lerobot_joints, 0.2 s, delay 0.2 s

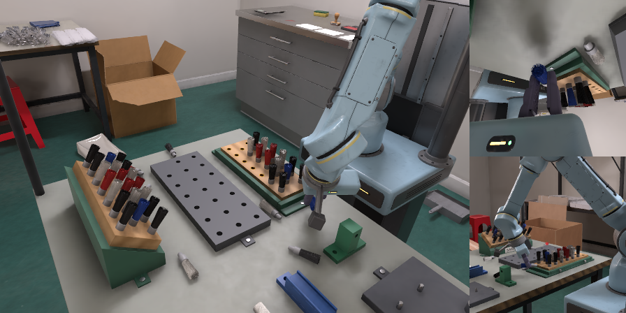R joints -39 35 -14 116 -19 58 136, 418 160 851, -21 -31 -93, 84 -54 -1, 13. Torso joints 467. Base. Camera 879 525 1307, -49 -69 -53, -83 56 3
{"j1.pos": -39.3, "j2.pos": 35.1, "j3.pos": -13.9, "j4.pos": 115.9, "j5.pos": -18.7, "j6.pos": 57.6, "j7.pos": 136.4, "grip.pos": 18, "t1.pos": 466.7, "forward.pos": 0.0, "left.pos": 0.0, "turn_left.pos": 0.0}

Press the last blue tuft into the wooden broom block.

{"j1.pos": -26.7, "j2.pos": 20.8, "j3.pos": -10.2, "j4.pos": 123.5, "j5.pos": -11.3, "j6.pos": 51.5, "j7.pos": 118.8, "grip.pos": 0, "t1.pos": 466.7, "forward.pos": 0.0, "left.pos": -0.1, "turn_left.pos": 0.0}
